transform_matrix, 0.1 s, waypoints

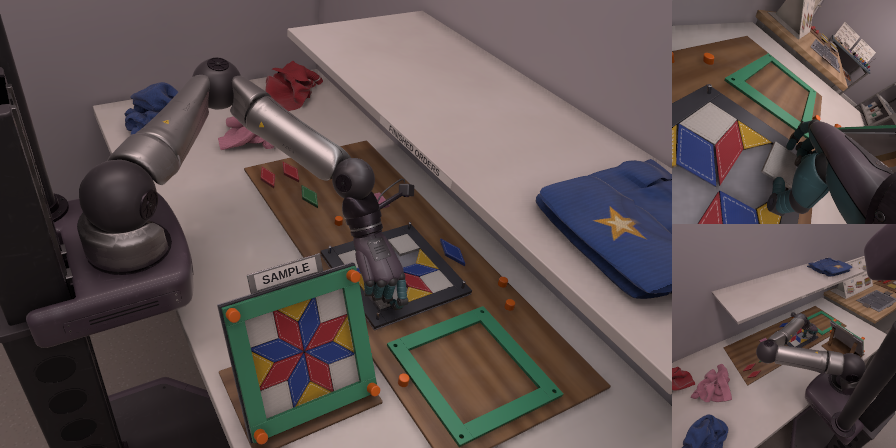R 479 -176 26, 4 0 -100, 1 -100 0, 28, tips 17 17 107, 17 75 108, 7 45 65, -10 41 58, -22 41 52. Base. Camera -6 -810 851, 38 67 -64, 89 -45 7
matrix: 0.999 0.012 0.044 0.479 0.012 -1.000 -0.002 -0.176 0.044 0.003 -0.999 0.026; gripper: 0.028; thumb: 0.017 0.017 0.107; index: 0.017 0.075 0.108; middle: 0.007 0.045 0.065; ring: -0.010 0.041 0.058; little: -0.022 0.041 0.052
base: 0.000 0.000 0.000

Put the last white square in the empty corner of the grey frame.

matrix: 0.999 0.012 0.044 0.479 0.012 -1.000 -0.002 -0.177 0.044 0.003 -0.999 0.024; gripper: 0.013; thumb: 0.017 0.022 0.106; index: 0.017 0.070 0.107; ring: -0.010 0.042 0.058; little: -0.021 0.040 0.052
base: -0.001 0.000 0.000
